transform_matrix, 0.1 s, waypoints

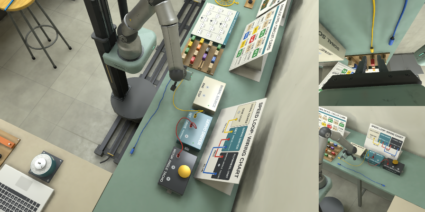R 412 -27 74, 2 63 -78, -100 1 -1, 31. Camera 601 -794 1198, -19 41 -90, 91 42 0
matrix: 0.003 -1.000 0.016 0.412 -0.776 0.007 0.630 -0.027 -0.630 -0.014 -0.776 0.074; gripper: 0.031

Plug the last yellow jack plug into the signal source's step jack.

matrix: -0.012 -1.000 0.012 0.412 -0.769 0.017 0.639 -0.025 -0.639 -0.002 -0.769 0.069
